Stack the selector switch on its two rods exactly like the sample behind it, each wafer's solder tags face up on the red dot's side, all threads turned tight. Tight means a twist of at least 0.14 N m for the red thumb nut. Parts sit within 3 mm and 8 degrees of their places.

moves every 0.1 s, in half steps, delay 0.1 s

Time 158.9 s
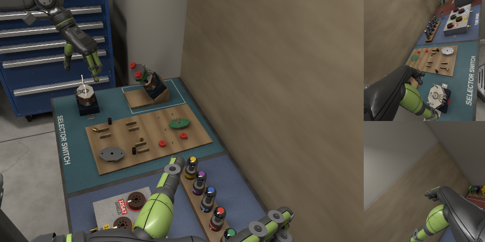C543 R517560291555514582583495445096t515488623i521606624m504606625r487607622l472604602e465607210 L435634439493599491407497537095t515511623i522396625m506405626r490460566l479461560e343589444

Lm500489499
hold
hold
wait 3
L499492498t500485502i500509501m500509500
L501484497t500483502i500512501m500512500
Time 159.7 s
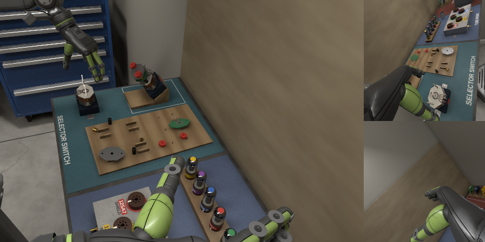C543 R517560291555514582583495445096t515488623i521606624m504606625r487607622l472604602e465607210 L435634439493599491407496537096t515512623i523395625m506394625r490460566l479461560e343589444

L505476492502500499500t500486501i500512500m500512500
L511470487504500495500t500490500i500511500m500512500
L515472482512498488500t500490500i500511500m500512500
L517480478517496485500t500488500i500511500m500512500
L518488475520496483500t500490500i501511500m500512500
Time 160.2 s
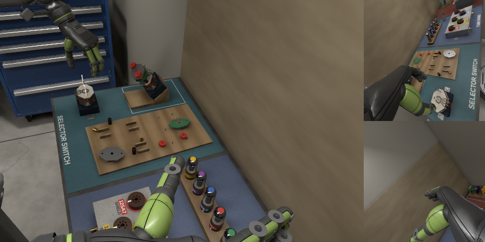C543 R517560291555514582583495445096t515488623i521606624m504606625r487607622l472604602e465607210 L438628437498600497407499536058t515489625i523416626m506415625r490460566l479461560e342589444

L521496473519496481500t500491500i501512500m500512500
L527506467513496483500t500491500i500512500m500512500
L532514464507496489500t500491500i500506500m500505500
L537524461501496495500t500496500i500506500m500505500
L540532462496494498500t500499499i500502499m500501499
